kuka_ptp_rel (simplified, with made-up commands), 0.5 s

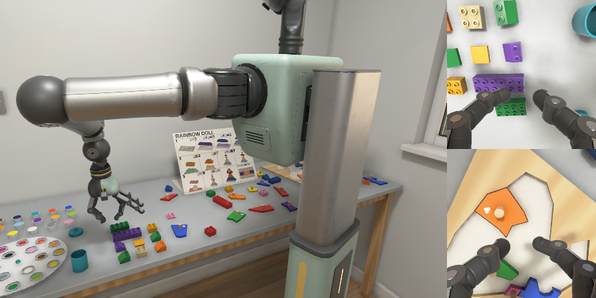R joints 90 96 -116 88 -60 2 52, 328 -649 88, 7 2 -100, 86 51 7, 24, tips 0 -22 145, 23 98 133, 0 20 146, -23 102 129. L joints 89 66 -111 107 -68 -3 13, 443 369 111, -3 -6 -100, 44 90 -7, 24, tips 0 22 145, 23 -102 129, 0 -20 147, -23 -103 129. Torso joints 782. Base. Camera -387 691 608, 67 -68 -30, -71 -71 3

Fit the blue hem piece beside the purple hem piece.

R: PTP_REL {A1 -4.47, A2 -2.34, A3 3.28, A4 21.89, A5 -0.70, A6 -9.00, A7 -7.74}
R: GRIP(23.3)
L: PTP_REL {A1 0.02, A2 0.87, A3 0.12, A4 -0.54, A5 -0.13, A6 0.27, A7 -1.36}
L: GRIP(23.8)
